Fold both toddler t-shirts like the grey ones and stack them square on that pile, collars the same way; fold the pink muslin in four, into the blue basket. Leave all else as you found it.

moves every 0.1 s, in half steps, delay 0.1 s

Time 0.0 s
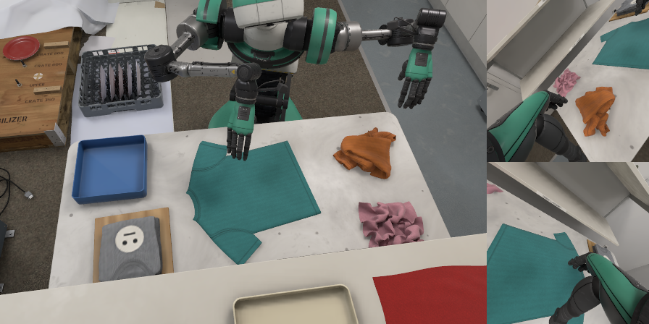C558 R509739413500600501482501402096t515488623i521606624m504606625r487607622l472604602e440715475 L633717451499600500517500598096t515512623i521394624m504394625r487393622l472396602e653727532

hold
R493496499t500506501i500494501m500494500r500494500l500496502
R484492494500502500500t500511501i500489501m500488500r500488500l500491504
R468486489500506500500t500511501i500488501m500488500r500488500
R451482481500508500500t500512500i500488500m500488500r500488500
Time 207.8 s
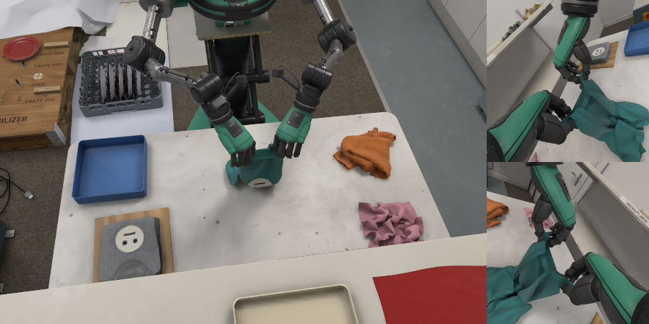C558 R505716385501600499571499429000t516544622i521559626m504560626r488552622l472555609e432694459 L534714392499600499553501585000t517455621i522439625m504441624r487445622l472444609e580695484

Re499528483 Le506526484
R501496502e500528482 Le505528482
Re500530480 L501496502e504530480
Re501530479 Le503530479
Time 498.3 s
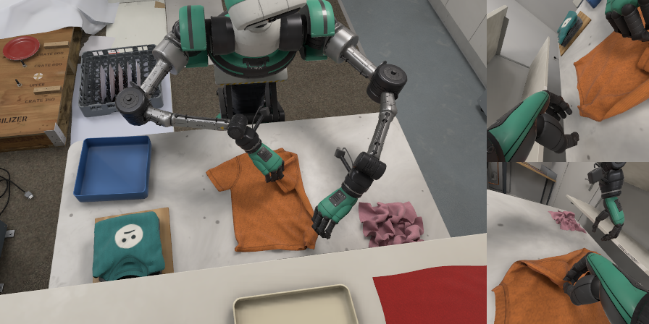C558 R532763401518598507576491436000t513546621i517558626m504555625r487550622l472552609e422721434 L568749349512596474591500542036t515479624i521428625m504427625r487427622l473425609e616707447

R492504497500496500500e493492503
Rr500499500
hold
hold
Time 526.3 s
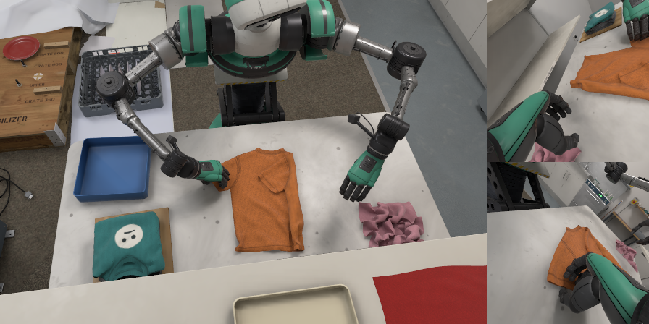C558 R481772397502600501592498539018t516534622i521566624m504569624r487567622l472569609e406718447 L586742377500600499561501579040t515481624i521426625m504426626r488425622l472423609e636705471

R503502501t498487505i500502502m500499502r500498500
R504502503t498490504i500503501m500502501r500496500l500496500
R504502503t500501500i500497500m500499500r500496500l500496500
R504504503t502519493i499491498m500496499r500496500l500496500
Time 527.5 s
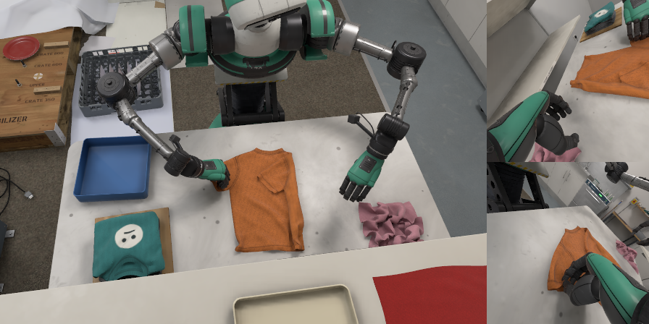C558 R483772398502600501592498539000t516549619i521558624m504557623r487557622l472559609e406719447 L586742377500600499561501579040t515481624i521426625m504426626r488425622l472423609e636705471

Rm501496499
Ri499485495
Rt503517491r500499500l500499500
Rm500496498
Rt503518491i498485494r500498500l500498500
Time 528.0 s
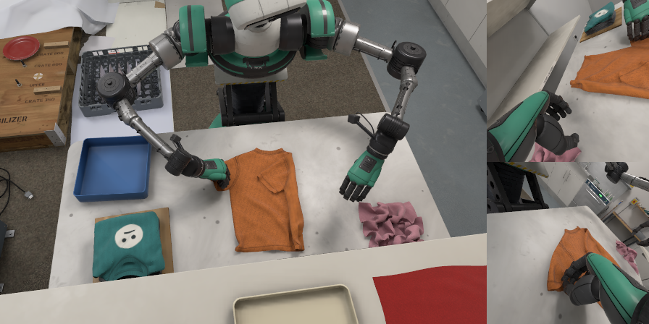C558 R484772398502600501592498539000t516548620i522557625m504556623r487555622l472557609e407719447 L586742377500600499561501579040t515481624i521426625m504426626r488425622l472423609e636705471

Ri498485494
Rm500496499
Ri499484494
hold
R500498500t503518490m501495498
R500492500499502503500r500499500
R504482500497504504500i497485494l500499500
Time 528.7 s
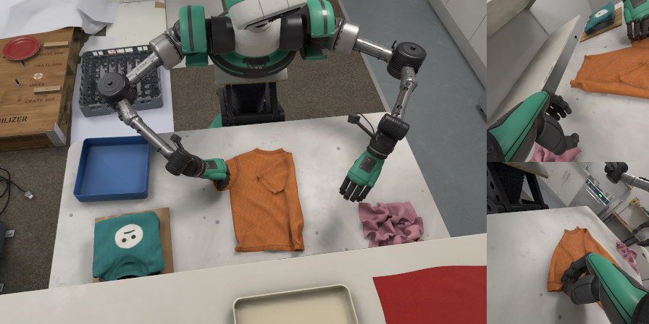C558 R484771398502600501592498539000t515550620i523556625m504556624r487554622l472556609e407719447 L586742377500600499561501579040t515481624i521426625m504426626r488425622l472423609e636705471

R509470500498504505500
R513462500499506507500
R519460498497510508500t504518490i499484493m500495498
R524460500497512508500
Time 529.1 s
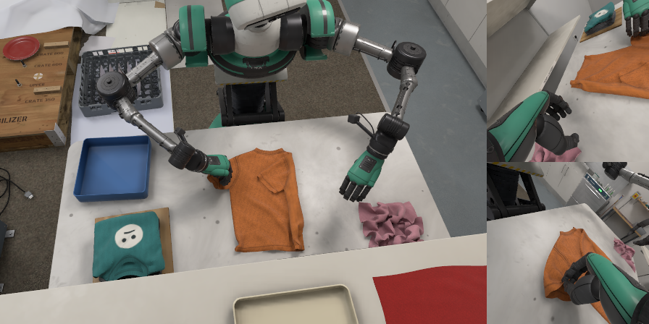C558 R486765398497600499594503535000t514549620i521556625m504556623r487553622l472555609e407717446 L586742377500600499561501579040t515481624i521426625m504426626r488425622l472423609e636705471

R530462499498512510500
R535466499496514511500
R538468500496514511500
R540474501498514510500
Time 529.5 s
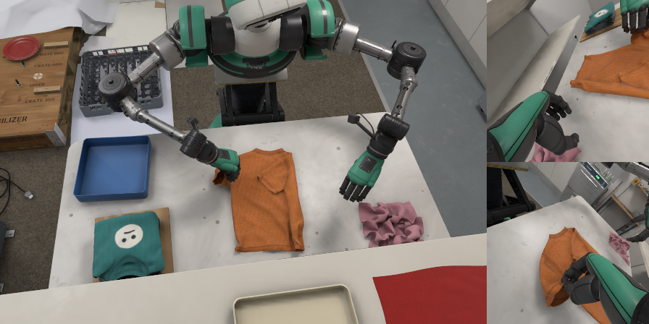C558 R493757398489599497596511525000t515550620i522556625m504556624r487553622l472555609e410714442 L586742377500600499561501579040t515481624i521426625m504426626r488425622l472423609e636705471

R542482500498514510500e526484475
R541490498498514510500
R539494499498514510500
R538500500498514510500
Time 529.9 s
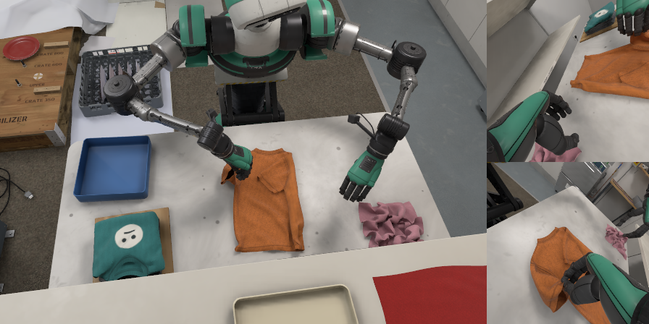C558 R501754398482598498597519515000t515550620i522556625m504556624r487553622l472555609e416711436 L586742377500600499561501579040t515481624i521426625m504426626r488425622l472423609e636705471

R537504498499514512500
R539504497499514512500
R539504499498514510500
R539506499498514510500
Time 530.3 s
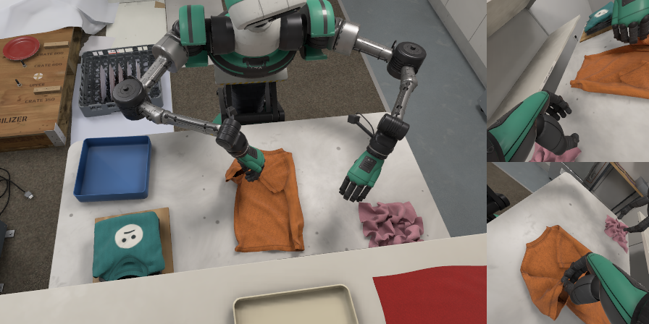C558 R509754397473596499596527504000t515550620i522556625m504556624r487553622l472555609e424710431 L586742377500600500561501579040t515481624i521426625m504426626r488425622l472423609e636705471

R539508497499514512500
R539510497499512512500
R539512499501512511500e545488479
R539516499501512511500
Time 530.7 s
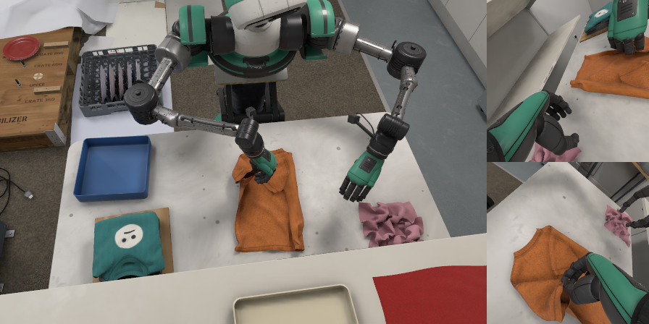C558 R517756397465594502593535495000t515550620i522556625m504556624r487553622l472555609e433709426 L586742377500600499561501579040t515481624i521426625m504426626r488425622l472423609e636705471

R539522497502512513500
R537528498502512513500
R534528497501512511500
R528524498499508507500
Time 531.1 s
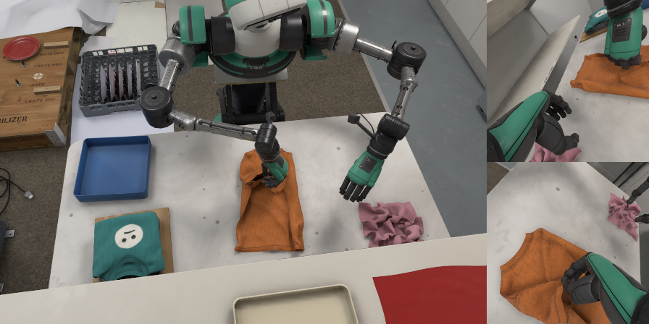C558 R525762397456590507589544487000t515550620i522556625m504556624r487553622l472555609e444708422 L586742377500600499561501579040t515481624i521426625m504426626r488425622l472423609e636705471

R519518498500506504500
R511510499
Rt504518491
R501500502498500501500
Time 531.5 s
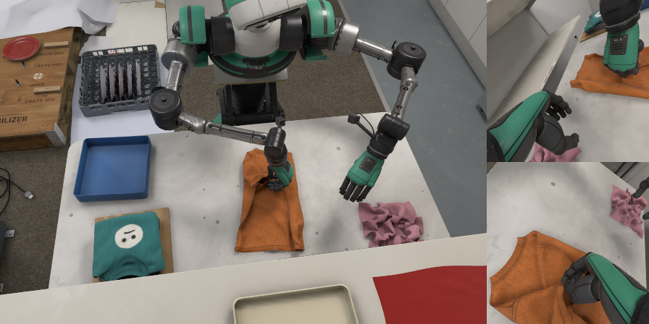C558 R529765397454588509587547484000t515550620i522556625m504556624r487553622l472555609e450709421 L586742377500600499561501579040t515481624i521426625m504426626r488425622l472423609e636705471

Rm500494498
Rt504518490i498484493r500499500
Rm501493497l500499500
Ri498483493
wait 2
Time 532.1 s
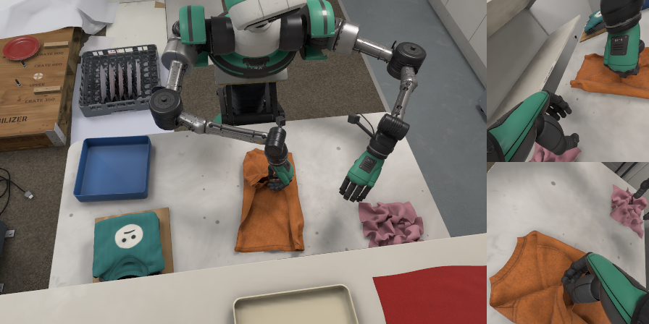C558 R529765397454588508587547483000t515551620i522556625m504556624r487552622l472554609e451709421 L586742377500600499561501579040t515481624i521426625m504426626r488425622l472423609e636705471

Rt504519490
hold
R504500500
R514502502501500502500
R524506504502500504500
R526506503503500505500
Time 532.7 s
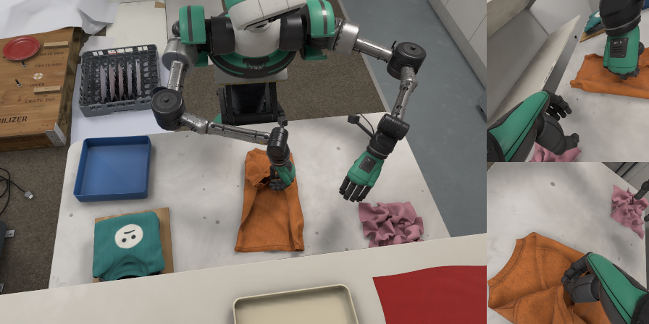C558 R531765397453588509586548484000t515551620i522556625m504556624r487552622l472554609e452709421 L586742377500600499561501579040t515481624i521426625m504426626r488425622l472423609e636705471

R521504501
R512502501
hold
hold
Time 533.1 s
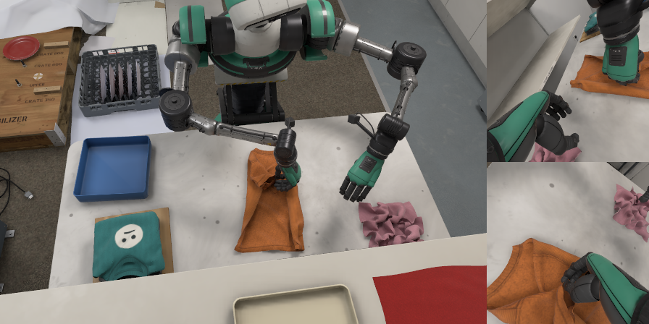C558 R535766397451587510585550484000t515551620i522556625m504556624r487552622l472554609e458710421 L586742377500600499561501579040t515481624i521426625m504426626r488425622l472423609e636705471

hold
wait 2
R503498501497502495500
R504496500495502489500t503512494i498486495m500495498r500501500l500501500
R507496501494500483500t501494501i499498498m500502500r500508500l500507500
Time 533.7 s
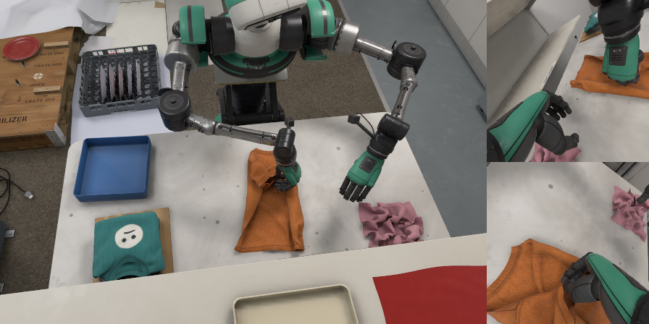C558 R535766397454588509586547483000t515551620i522556625m504556624r487552622l472554609e457710421 L586742377500600499561501579040t515481624i521426625m504426626r488425622l472423609e636705471

R507496501497500479500t500486504i499501500m500502501r500507500l500506500
R509494500496500478500t501478504i499508500m500509501r501507499l500511500
R509492500496500478500t502482504i499504500m500504501r500503500l501504500
R509486500496500478500t501487501i500508500m500507500r500507500l501507500e468504506
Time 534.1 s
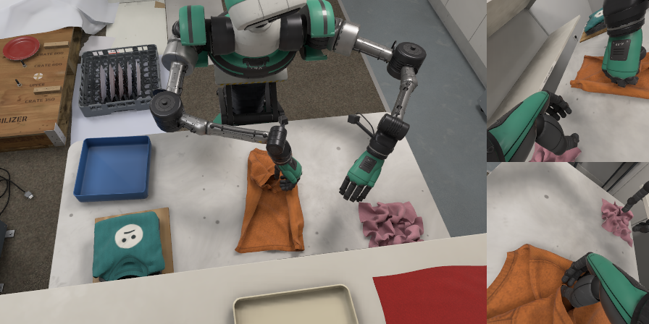C558 R538765397468594506593533481011t515535624i521560625m504561625r488559621l472563609e451712421 L586742377500600499561501579040t515481624i521426625m504426626r488425622l472423609e636706471

R507482501496500478500t500490500i500510500m500509500r500512500l500509500e469502508
R504476500495500480500r500509500l500509500
R500474500496500486500r500507500l500507500
R498484501498500492500
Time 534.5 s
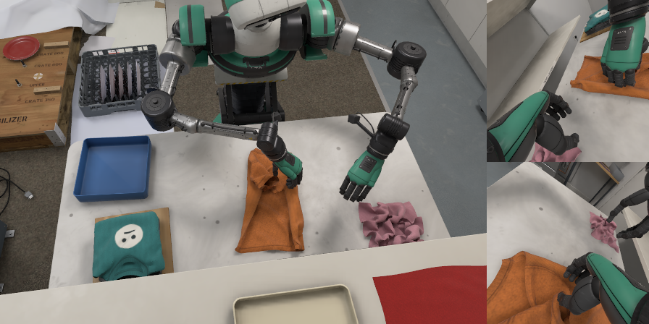C558 R539761397482598503597518481032t515523624i521571625m504570625r488570622l473572609e445713423 L586742377500600499561501579040t515481624i521426625m504426626r488425622l472423609e636705471

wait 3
R500498500
hold
hold
R494492496499498498500
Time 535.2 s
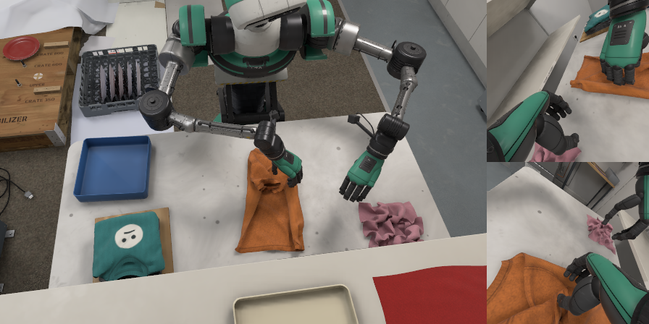C558 R539760397485599503597516481034t515522624i521571625m504571625r487572622l473574609e443713423 L586742377500600499561501579040t515481624i521426625m504426626r488425622l472423609e636705471

R485484492
R473474484499498494500
R465466477500496491500
R456466472500494491500
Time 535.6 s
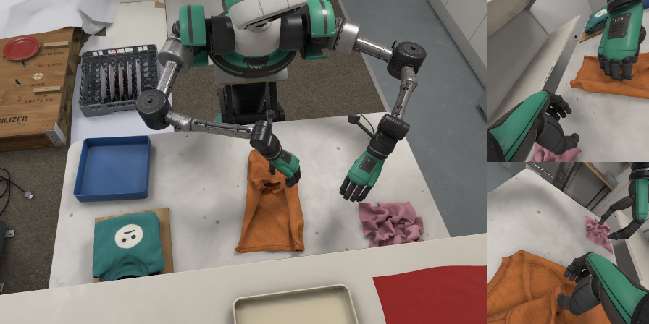C558 R536757395487599502597513482034t515522624i521572625m504571625r487572622l473574609e440713424 L586742377500600499561501579040t515481624i521426625m504426626r488425622l472423609e636705471

R450472469500494491500
R444482467501494493500
R443488465502496495500
R443492463503496496500e473498513
